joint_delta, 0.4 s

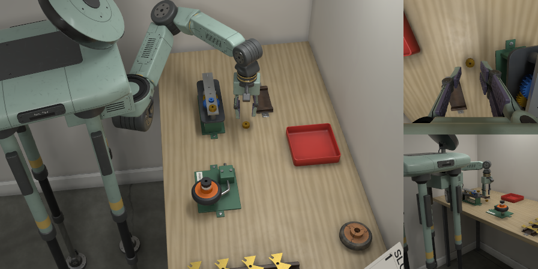R joints -59 111 71 122 62 94 45, 594 -48 76, 0 1 -100, -93 37 0, 40. Torso joints 544. Base. Camera 122 -1267 1337, 17 67 -72, 96 -29 -4

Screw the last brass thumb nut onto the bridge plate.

R501484542523535468464500 B500500500
